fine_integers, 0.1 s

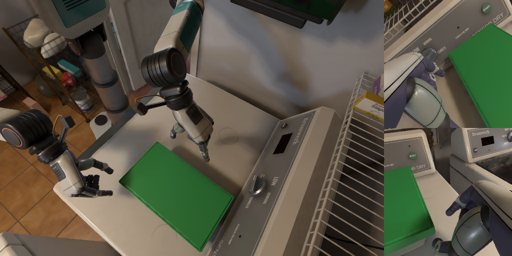R 463 -346 83, 45 46 -77, 71 -71 0, 24, tips 15 18 122, 15 77 123, 7 36 87, -8 32 78, -18 32 70. L 595 -155 137, -4 -8 -100, -100 3 3, 65, tips 15 10 122, 16 -103 119, 6 -36 87, -9 -31 79, -18 -32 71. Camera 713 -360 618, -26 45 -85, 82 56 5
46343,-34604,8313,-25200,-10456,-9149,2365,1475,1797,12156,1527,7700,12252,665,3626,8680,-827,3172,7827,-1810,3213,7012,59508,-15514,13728,21366,-21882,510,6474,1535,988,12181,1575,-10328,11859,595,-3643,8677,-862,-3120,7871,-1807,-3200,7070

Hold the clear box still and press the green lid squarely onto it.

done
